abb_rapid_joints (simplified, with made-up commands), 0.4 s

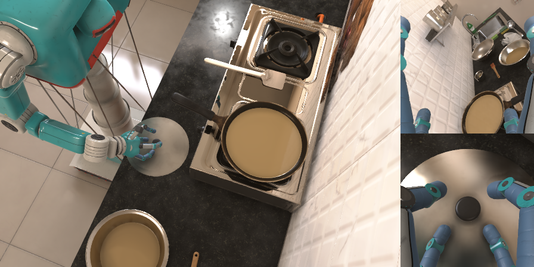R joints -21 4 0 121 -135 69 -100, 333 -198 53, 52 58 -63, 22 -80 -56, 56, tips 0 -35 124, 34 0 123, 0 34 123, -35 0 123. L joints 49 41 5 110 -65 73 -108, 411 156 583, 6 -100 -7, -100 -6 5, 126, tips 0 73 123, 73 0 123, 0 -73 123, -73 0 123. Torso joints 586. Camera 633 -595 1220, -12 38 -92, 94 35 2
T_ROB_R: MoveAbsJ [-20.7,3.8,-0.2,120.6,-134.6,68.7,-99.9], v10, fine, tool0;
T_ROB_R: g_MoveTo 55.9;
T_ROB_R: Set_thumb [0.0,-35.1,123.5];
T_ROB_R: Set_index [34.4,0.0,123.2];
T_ROB_R: Set_middle [0.0,34.1,123.4];
T_ROB_R: Set_ring [-34.7,0.0,123.4];
T_ROB_L: MoveAbsJ [49.3,40.9,4.9,109.7,-64.6,72.9,-107.8], v10, fine, tool0;
T_ROB_L: g_MoveTo 126.1;
T_ROB_L: Set_thumb [0.0,72.7,123.1];
T_ROB_L: Set_index [72.8,0.0,123.1];
T_ROB_L: Set_middle [0.0,-72.8,123.1];
T_ROB_L: Set_ring [-72.8,0.0,123.1];
Set_torso [585.6];

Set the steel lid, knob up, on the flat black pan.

T_ROB_R: MoveAbsJ [-19.7,2.7,-1.1,118.4,-135.9,67.5,-100.4], v40, fine, tool0;
T_ROB_R: g_MoveTo 56.0;
T_ROB_R: Set_index [34.4,0.0,123.4];
T_ROB_R: Set_middle [0.0,34.4,123.4];
T_ROB_R: Set_ring [-34.4,0.0,123.4];
